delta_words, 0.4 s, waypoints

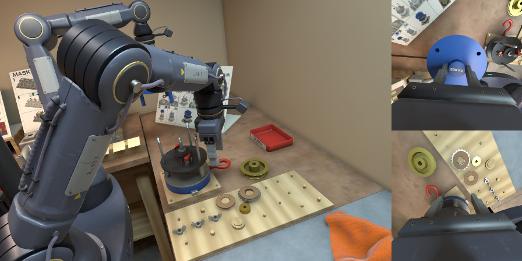R 0 379 588, 1 100 0, -28 0 -96, 70. L -189 212 893, 0 100 0, 28 0 -96, 43. Base. Camera 525, -7 45 89, 99 16 0

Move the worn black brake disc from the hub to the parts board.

R left 67 up 50 away 39 cw 26 L up 1 close 10 B500500500
